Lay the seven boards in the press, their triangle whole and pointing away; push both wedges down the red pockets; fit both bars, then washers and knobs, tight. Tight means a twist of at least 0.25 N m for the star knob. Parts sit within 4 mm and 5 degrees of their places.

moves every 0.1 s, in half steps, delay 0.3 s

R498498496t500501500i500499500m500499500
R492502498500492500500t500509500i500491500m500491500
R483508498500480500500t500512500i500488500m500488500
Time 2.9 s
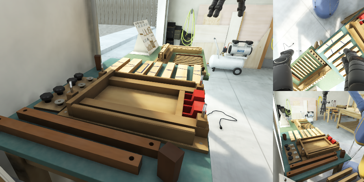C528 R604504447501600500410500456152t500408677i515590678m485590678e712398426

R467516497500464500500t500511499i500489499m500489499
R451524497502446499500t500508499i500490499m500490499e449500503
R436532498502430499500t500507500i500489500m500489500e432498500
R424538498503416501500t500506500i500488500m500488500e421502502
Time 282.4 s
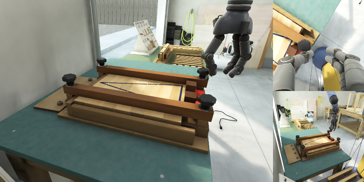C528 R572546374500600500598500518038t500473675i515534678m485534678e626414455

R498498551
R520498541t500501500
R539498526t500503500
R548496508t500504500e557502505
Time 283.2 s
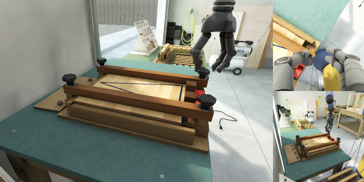C528 R570546387500600500598500518053t500459678i515534678m485534678e638413456

R476498447t500496501
R457500462t500494501
R447502481t500492502
R442500506t500491502
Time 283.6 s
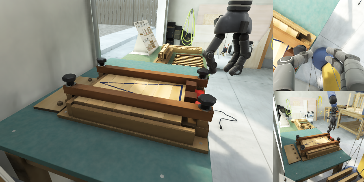C528 R576546378500600500599500517040t500471675i515534678m485534678e634414456

R445498529t500491502e489490497
R463498533500480500500t500495501
R483496516500442500500t500498500
R497496499501416502500t500502499e499494498
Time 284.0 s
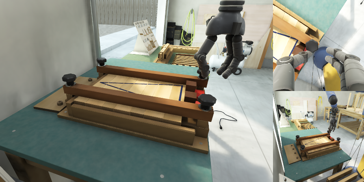C528 R566546374500600500598500518045t500466677i515534678m485534678e621414454

R499498494501408502500t500503499
R500496496500406500500
R501496497502406499500e500494500
R501498497501406502500t500501500
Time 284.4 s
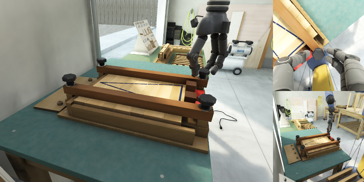C528 R561546378500600500584500554049t500462677i515534678m485534678e621412454

R501498497500408500500e504496500
R503498496500408500500
R500496496500432500500e505492502
R501498497500472500500
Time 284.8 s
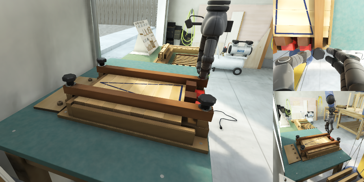C528 R561546378500600500527500596047t500464676i515534678m485534678e620410454

R499498498500494500500
hold
hold
R503498496m500498499
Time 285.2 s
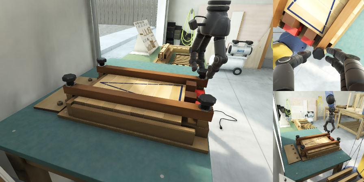C528 R561546378500600500478500598046t500465676i515534678m485534678e619409453

R506498494500504500500t500509500i500491500m500490499
R509498495500506500500t500512500i500489500m500488500
R507498496500506500500t500512500i500489500m500488500
Rt500501500i500499500m500500499
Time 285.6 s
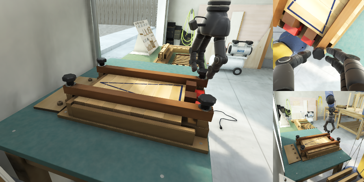C528 R561546378500600500479500598045t500465676i515534678m485533678e620409453

R503500496500502500500t500507497i500494498m500497498
R503500496500508500500t500516493i500487495m500491496
R501500497500540500500t500520491i500483494m500487495
R500498496500574500500t500519492m500489496e504510500
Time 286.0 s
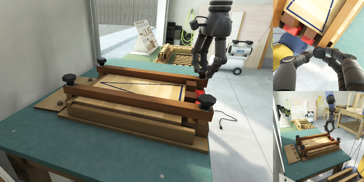C528 R562546378500600499482501598029t500473677i515527679m485523678e621409454

R500498496502588499500t500521492i500481494m500488496
R499498494500588500500e505506502
R497498495500590500500m500489497
R498496496500590500500t500520492
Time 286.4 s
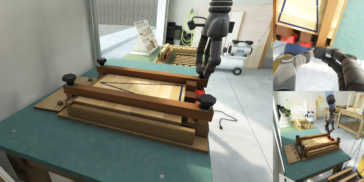C528 R562547378500600500521500598025t500475676i515526677m485520676e621410454

R498496496500590500500e505508502
R496498497500592500500
R496496497500594500500
R497496499500596500500e510506501
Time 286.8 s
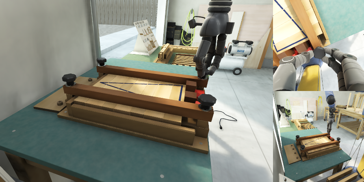C528 R561547377500600500579500562025t500475676i515526678m485520676e620412454

R497496499500594500500
R497496499500594500500
R497496499500594500500
R498496501500592500500e508502502
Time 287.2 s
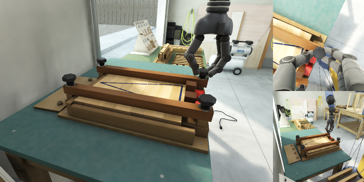C528 R560547377501600500600499494025t500475676i515526678m485520676e620413454

R498496501501594502500
R498496501501596502500
R500496500500596500500t500518494i500483495m500490497e514508504
R500496500500596500500t500514496i500486496m500493498
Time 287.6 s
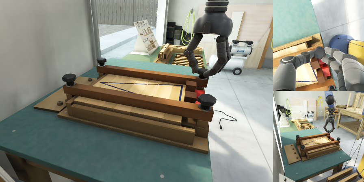C528 R560547378501600500571499430025t500476676i515526678m485520677e621415454

R500496500500594500500t500517494i500484495m500491497e514506504
R502496499500568500500t500520492i500482494m500489496
R501496497500536500500t500521492i500481494m500488496
R501496497500516500500
